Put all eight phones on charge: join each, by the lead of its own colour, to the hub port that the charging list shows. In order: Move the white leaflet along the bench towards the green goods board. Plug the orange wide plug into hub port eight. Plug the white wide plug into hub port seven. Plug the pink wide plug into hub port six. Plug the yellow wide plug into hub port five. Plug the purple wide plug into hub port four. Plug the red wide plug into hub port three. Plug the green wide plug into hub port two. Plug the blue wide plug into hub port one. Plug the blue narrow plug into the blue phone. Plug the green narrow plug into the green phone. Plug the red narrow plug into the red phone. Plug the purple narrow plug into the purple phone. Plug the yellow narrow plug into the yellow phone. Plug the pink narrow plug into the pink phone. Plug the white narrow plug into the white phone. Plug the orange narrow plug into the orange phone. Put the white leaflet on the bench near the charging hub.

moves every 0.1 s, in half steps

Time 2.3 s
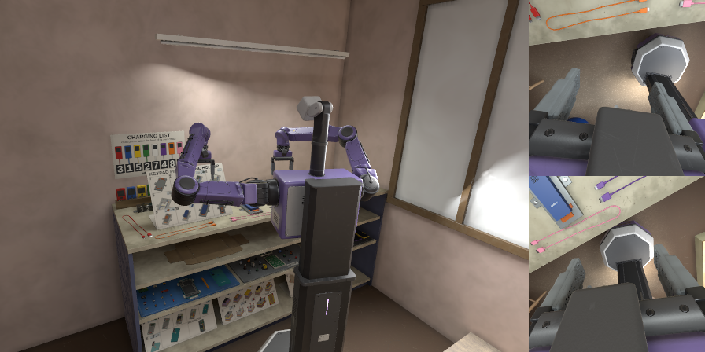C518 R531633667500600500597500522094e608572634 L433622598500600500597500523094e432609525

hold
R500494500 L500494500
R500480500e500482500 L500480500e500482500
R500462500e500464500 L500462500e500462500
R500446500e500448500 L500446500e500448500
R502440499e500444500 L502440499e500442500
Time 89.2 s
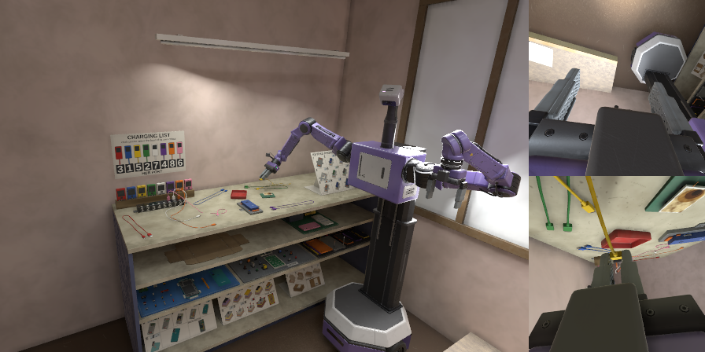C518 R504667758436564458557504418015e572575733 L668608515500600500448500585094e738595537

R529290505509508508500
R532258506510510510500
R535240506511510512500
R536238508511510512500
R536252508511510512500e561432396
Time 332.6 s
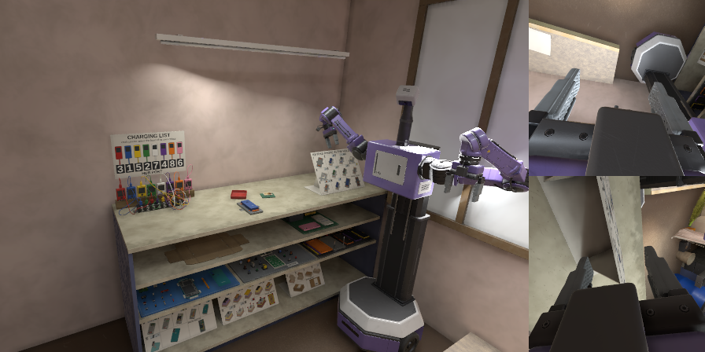C518 R632622805527586456546449427070e610559748 L695609532500600500448500586094e764595554

R508576464
R513568468
R515560471
R517552472e480516490
R513542478500502500500
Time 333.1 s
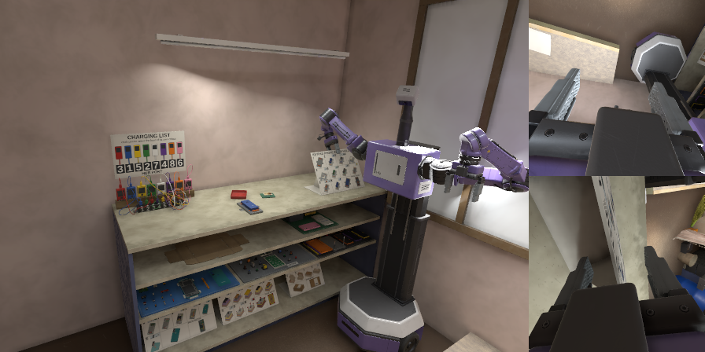C518 R634635799527586456545449427070e605562745 L695608532500600500448500586094e764595554

R509528486
R504514492
hold
hold
R500500500500500500460
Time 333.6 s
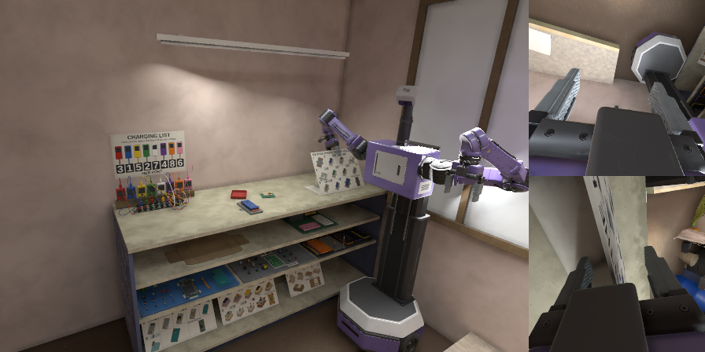C518 R635639797526586456545449427068e603563744 L695609532500600500448500586094e764595554

R500500500500500500460
R500500500500500500460
R500500500500500500470
hold
hold
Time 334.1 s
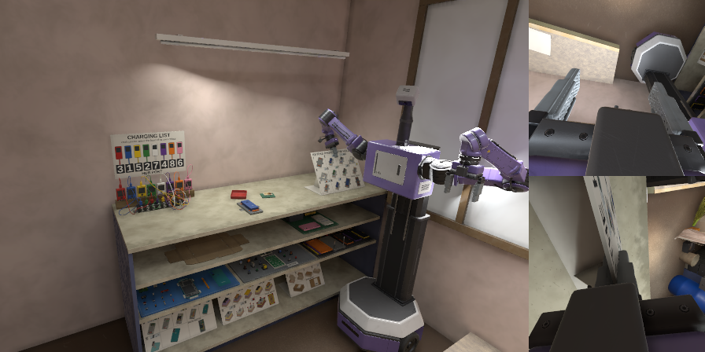C518 R635639797526586456545449426007e603563744 L695608532500600500448500586094e764595554

R500500500
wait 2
R500492500
R500484500
R500466500
R500454500
R499440498
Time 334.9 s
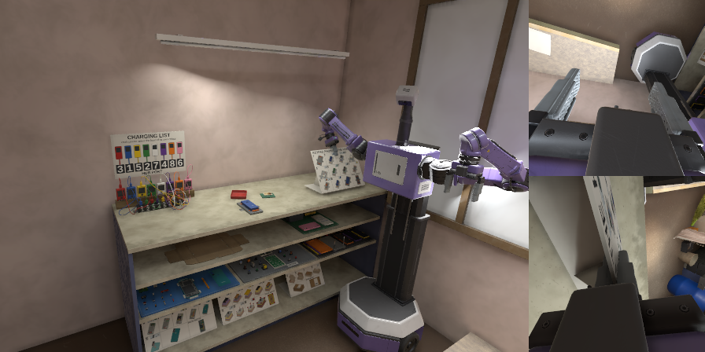C518 R635635797526586456545449427007e604561743 L695608532500600500448500586094e764595554

R496440495
R486444488
R476454481
R460464470
R447472460e491488452
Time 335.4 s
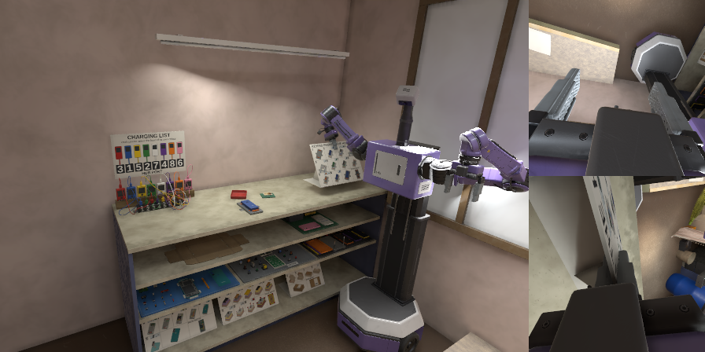C518 R631624794526586456545449426007e606556737 L695608532500600500448500586094e764595554

R434482450
R424490442
R417496437
R416498436
R415498434e498492444
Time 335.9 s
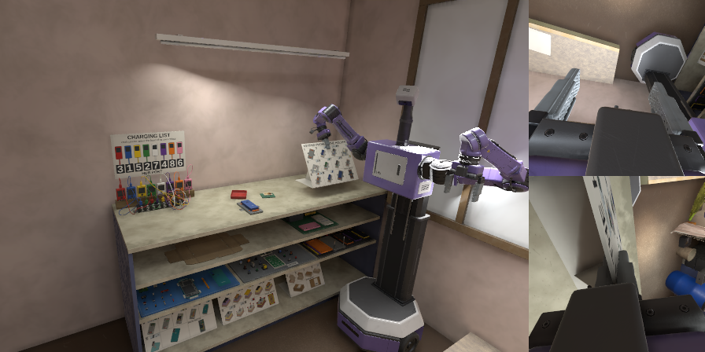C518 R615621782526586456545449426007e604554724 L695608532500600500448500586094e764595554

R415498434
R417498437
R423500441
R438500454
R457498467e501500482
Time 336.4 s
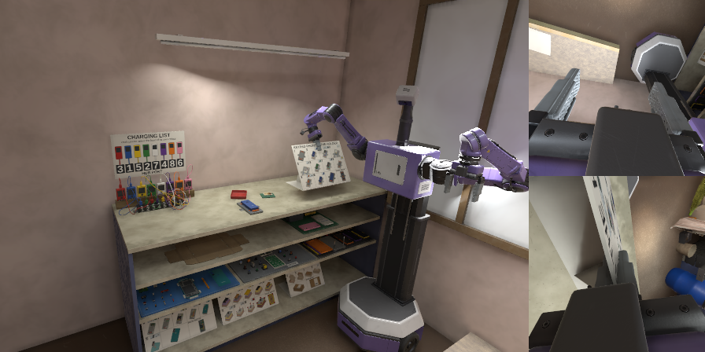C518 R598621769527586457545449426007e605552714 L695609532500600500448500586094e764595554

R478498484e498502491
hold
hold
hold
hold
R500498500499500498500 B503500500
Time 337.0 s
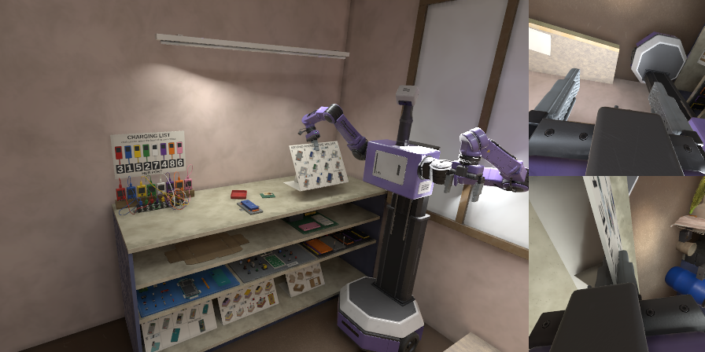C518 R595621767526586456545449427007e605553713 L695608532500600500448500586094e764595554

B507500500
B513500500
B519500500
B525500500
B530500500
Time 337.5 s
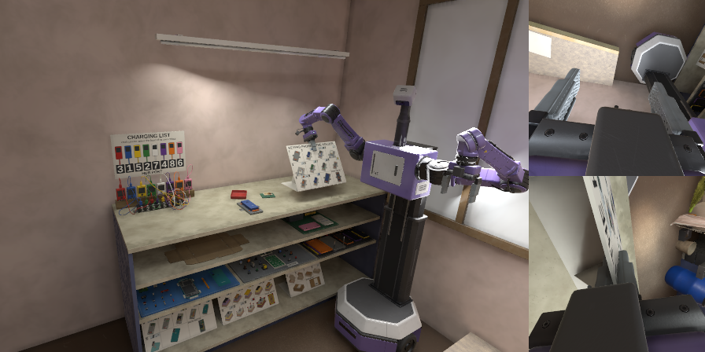C518 R589621763527586456545449427007e598553709 L689608529500600500448500586094e758595550

B536500500
B541500501
B546500501
B550500501
B555500500
